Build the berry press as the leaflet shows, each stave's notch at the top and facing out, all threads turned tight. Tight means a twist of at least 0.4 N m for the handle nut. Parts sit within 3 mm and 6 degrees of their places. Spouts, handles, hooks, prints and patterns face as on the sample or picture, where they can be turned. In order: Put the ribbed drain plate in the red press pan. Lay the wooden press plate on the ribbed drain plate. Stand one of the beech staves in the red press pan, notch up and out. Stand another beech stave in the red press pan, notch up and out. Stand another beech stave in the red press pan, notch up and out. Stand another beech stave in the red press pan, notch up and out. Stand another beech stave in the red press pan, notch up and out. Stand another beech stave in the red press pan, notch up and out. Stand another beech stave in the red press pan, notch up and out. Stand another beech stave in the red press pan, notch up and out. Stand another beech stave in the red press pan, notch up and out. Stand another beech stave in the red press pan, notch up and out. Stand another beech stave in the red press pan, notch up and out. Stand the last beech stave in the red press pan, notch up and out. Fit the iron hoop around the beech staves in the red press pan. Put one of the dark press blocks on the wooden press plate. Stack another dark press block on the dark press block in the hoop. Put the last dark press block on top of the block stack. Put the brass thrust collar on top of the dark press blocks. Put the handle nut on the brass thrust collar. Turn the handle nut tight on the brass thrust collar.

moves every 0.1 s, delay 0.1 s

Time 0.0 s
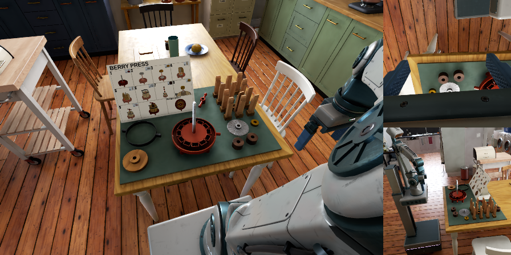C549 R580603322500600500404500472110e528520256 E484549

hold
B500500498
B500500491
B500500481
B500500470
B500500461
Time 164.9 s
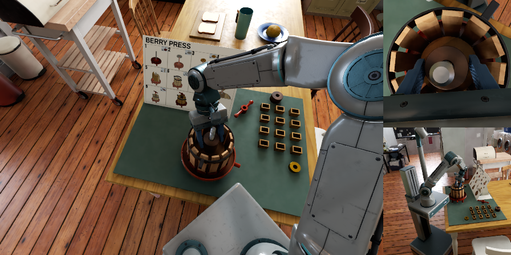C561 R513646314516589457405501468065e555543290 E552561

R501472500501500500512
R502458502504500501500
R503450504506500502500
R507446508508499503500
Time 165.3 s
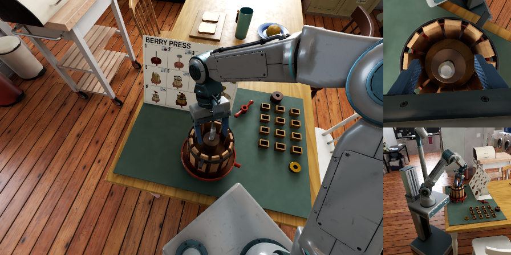C561 R514634315515590460405502468077e555538284 E552561

R513448513510499503500e507476463
R523457522511500504500
R532469529511501504500
R538486534510500504500
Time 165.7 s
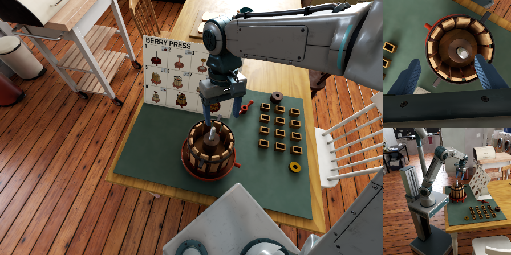C560 R520615321511596473405502468077e558528270 E552561

R541501536509500503500
R543513536508500503500
R542519536508500503500
R541523535508500502500
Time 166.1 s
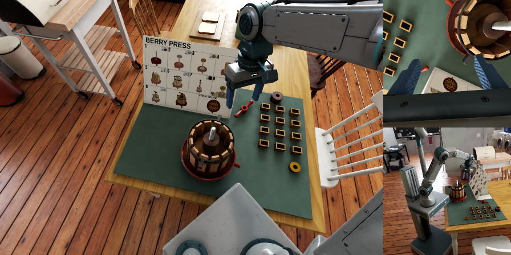C561 R537615336506599485405501468077e564528267 E552561

R539525534507500502500
R539526534507501502500
R539527533507501502500e524520516
R539528532508500502500
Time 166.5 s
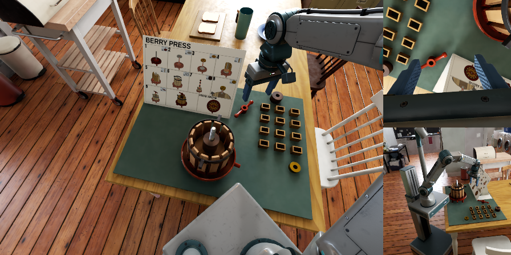C561 R553626350503600494405501469077e572534274 E552561

R538529532508500502500
R537530532508500503500
R536531532508500503500
R537532531508500502500
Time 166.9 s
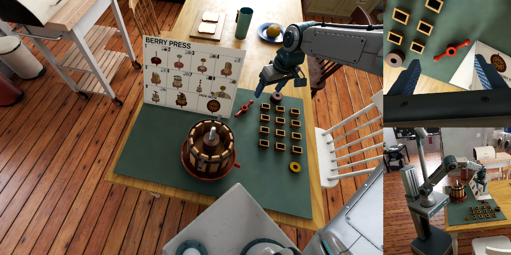C561 R568638363499600505405500468077e582543280 E552561

R537532531507501502500
R535533531508501502500
R535534531508500503500
R535534530509500503500e524537511
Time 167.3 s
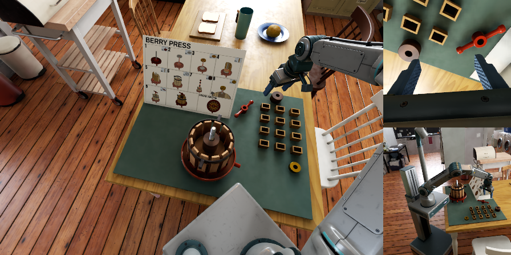C561 R583651375496599515405500469077e591555286 E552561

R535534530509500503500e524540510
R533533529508500502500e520541510
R530531526507500502500e515540511
R523526519
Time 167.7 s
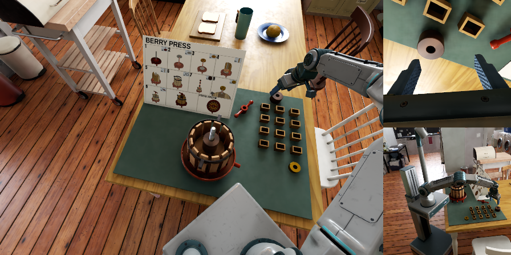C561 R597665387491596525405500468077e600572291 E552561

R514520511
R505510505501500500500
R501504502
hold
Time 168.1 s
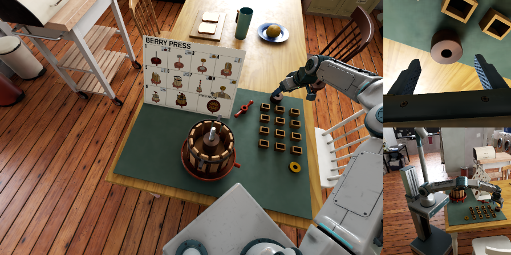C561 R602672392490596528405500468077e602582294 E552561

hold
R498509504
R497518508
R496526508
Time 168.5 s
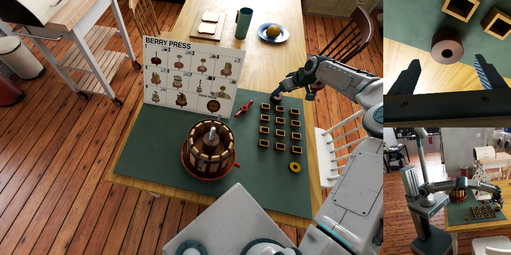C560 R602674393490596528405500468077e602583295 E552561

R497527506
R499524502
R500519501
R500511500
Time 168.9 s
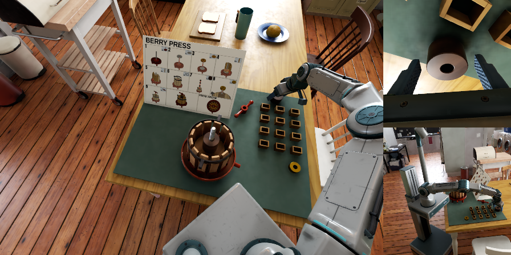C561 R601684395490596528405500468077e600591299 E552561

hold
hold
R500499500500501500460
R500499500500501500460
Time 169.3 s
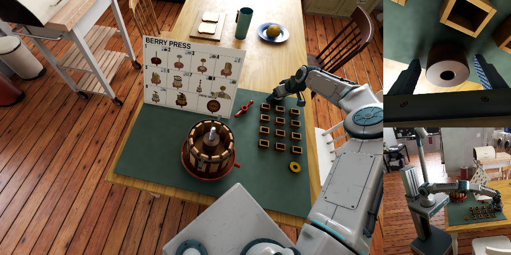C561 R601686395490596528405500468077e600593299 E552561

R500500500500500500460
R500500500500500500490
R500498499500500500490
R498490498500500500490
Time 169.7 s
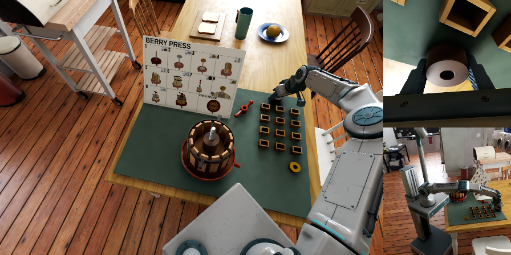C561 R601686395491596528405500469054e600593299 E552561

R495480495
R485471488
R476467480
R470464473
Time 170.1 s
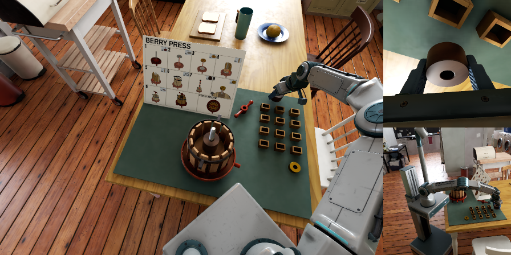C561 R596678392491595528405500469054e600585297 E552561

R468464471500499500500e494452479
R466465470e491454478
R465466470e488457479
R466466470e485458478
